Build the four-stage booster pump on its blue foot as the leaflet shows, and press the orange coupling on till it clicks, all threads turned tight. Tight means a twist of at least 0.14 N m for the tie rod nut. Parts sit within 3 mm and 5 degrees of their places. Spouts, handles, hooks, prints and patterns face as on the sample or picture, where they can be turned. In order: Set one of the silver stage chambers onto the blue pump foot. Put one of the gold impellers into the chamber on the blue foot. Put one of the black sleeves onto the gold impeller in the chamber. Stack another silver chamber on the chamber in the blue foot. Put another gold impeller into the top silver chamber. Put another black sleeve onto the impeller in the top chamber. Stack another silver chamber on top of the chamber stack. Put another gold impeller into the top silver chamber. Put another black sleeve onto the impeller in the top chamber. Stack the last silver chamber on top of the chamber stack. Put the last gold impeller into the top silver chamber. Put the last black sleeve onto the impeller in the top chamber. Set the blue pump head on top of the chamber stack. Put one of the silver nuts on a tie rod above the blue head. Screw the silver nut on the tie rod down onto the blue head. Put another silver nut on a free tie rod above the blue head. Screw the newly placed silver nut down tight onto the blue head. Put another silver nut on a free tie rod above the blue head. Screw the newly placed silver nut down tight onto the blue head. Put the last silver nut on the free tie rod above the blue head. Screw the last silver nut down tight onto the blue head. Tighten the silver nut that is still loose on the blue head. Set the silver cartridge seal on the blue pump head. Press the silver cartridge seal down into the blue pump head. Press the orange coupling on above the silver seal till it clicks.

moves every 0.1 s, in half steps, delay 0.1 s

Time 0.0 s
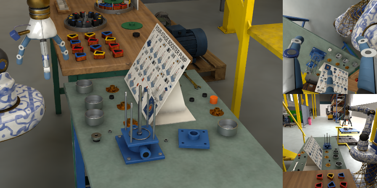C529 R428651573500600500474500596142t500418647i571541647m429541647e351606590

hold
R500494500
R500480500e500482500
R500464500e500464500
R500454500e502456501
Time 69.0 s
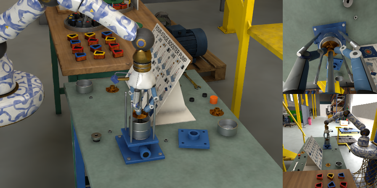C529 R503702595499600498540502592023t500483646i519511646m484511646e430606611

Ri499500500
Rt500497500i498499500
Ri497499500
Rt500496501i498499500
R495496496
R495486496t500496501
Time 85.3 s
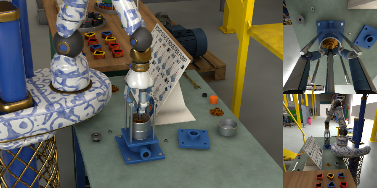C529 R501702595500600499597500474016t500485647i515508647m486508647e460580633

R500500500t500498500i501501500m498501500
Rt500498500i502501500m498501500
Rt500494500i504502500m495502500
Rm497502500
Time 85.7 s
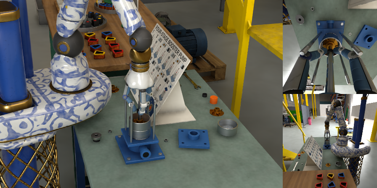C529 R501702595500600499597500474021t500483647i517509647m484509647e460580633

Ri501501500
Rm499501500
hold
hold
R500484500
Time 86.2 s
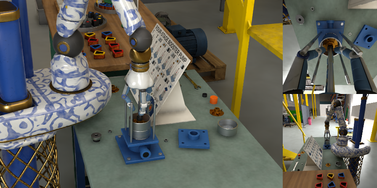C529 R501702595500600499597500474029t500478647i519511647m481511647e460580633

R500466500
R500442500502500501500
R500418500
R500404500
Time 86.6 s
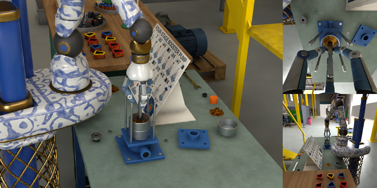C529 R502692595500600500597500474029t500478647i519511647m481511647e454579635

R504402499502504501500t500504500i497498500m503498500
R518420502506514502500t500503499i496498499m503498499
R532448505510526502500t500507498i492496497m508495497
R540476506512532502500t500501500i499500500m501499500
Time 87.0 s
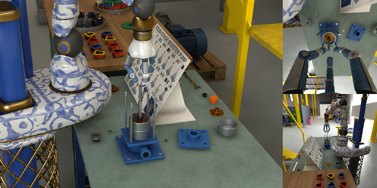C529 R504674596500600502594501467023t500481646i516509646m483510646e443577637

R543492505514534503500t500503499i497498499m503498499
R543500505514536503500t500499501i502501502m498501502
R542502507514536503500i501501501m499501501
R544506507513534505500i502501501
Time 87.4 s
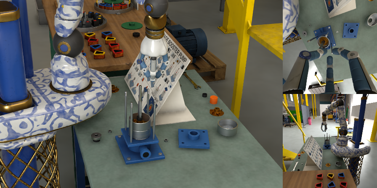C529 R513672598499599512582507443018t500483646i514508646m485509646e452578636

R549510507513534505500
R556516510513534505500
R562524512512534507500
R569534514512534507500
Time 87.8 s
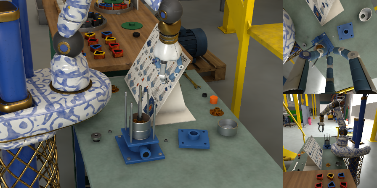C529 R524675600499598522564517425020t500482647i516509647m485509647e464582633

R577544515514534507500
R583552517512532507500
R585556518512528509500
R585560518510526508500
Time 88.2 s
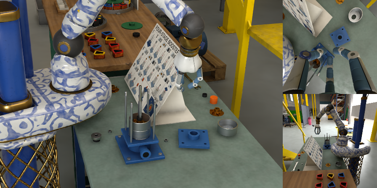C529 R542685604499595532542529414020t500482647i516509647m485509647e481590630

R585564518509524505500
R582564519509522505500
R582564519508522507500
R583564517508522507500
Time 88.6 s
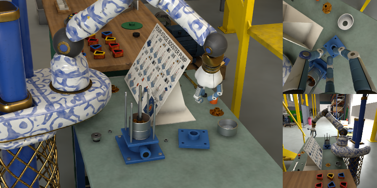C529 R560698608499592539524538411020t500482647i516509647m485509647e498605627

R583564517508522507500
R583564517508522507500
R579564516508522507500
R559564513507516505500
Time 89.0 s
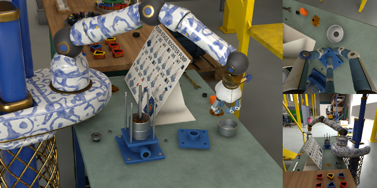C529 R578712613499590544506544411020t500482647i516509647m485509647e511625623

R536560507504510501500
R516546502
R506532500501502498500
hold
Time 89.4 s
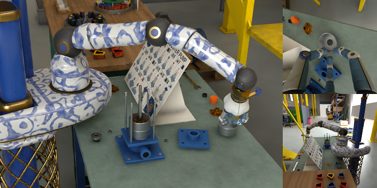C529 R585724614500588547500547412020t500482647i516509647m485509647e516642620

R500504500
hold
hold
hold
hold
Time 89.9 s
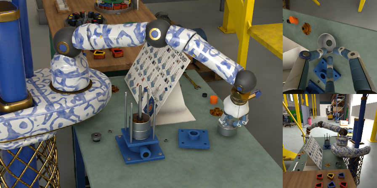C529 R585725614500588547500547412020t500482647i516509647m485509647e517643619

hold
R501514498
R501530496
R501538496
R501540498
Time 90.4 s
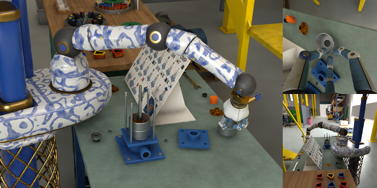C529 R586730614500588547500547412020t500482647i516509647m485509647e517646619

R500536500
R500528500
R500514500
hold
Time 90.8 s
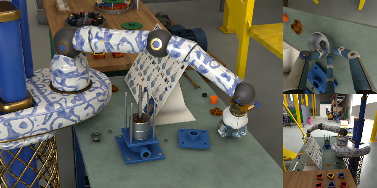C529 R586737614500588547500547412020t500482647i516509647m485509647e518651618

hold
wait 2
Rt500505500i495497500m504497500
hold
Rt500505500i495497500m504497500
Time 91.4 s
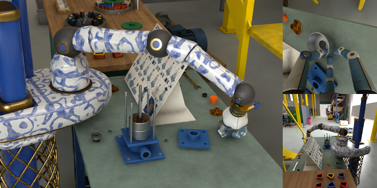C529 R586737614500588547500547412016t500484647i514508647m486508647e518652618

Rt500505500i495497500m505497500
Rt500501500i495497500m505498500
Ri495497500m505497500
Rt500505498i495497497m504498498
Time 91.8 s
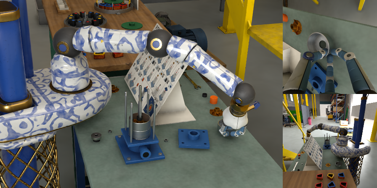C529 R586737614500588547500547412007t500487648i509506648m491506647e518652618

Rt500510495i491494493m508495494
Rt500514493i488492490m512492490
Ri489492492
R500490500i491493494m510493493
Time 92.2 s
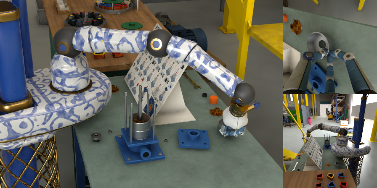C529 R586737614500588547500547412002t500488647i505504645m493505645e518652618

R500476500i490493493m510493493
R491454497
R475432493
R458420487502498501500
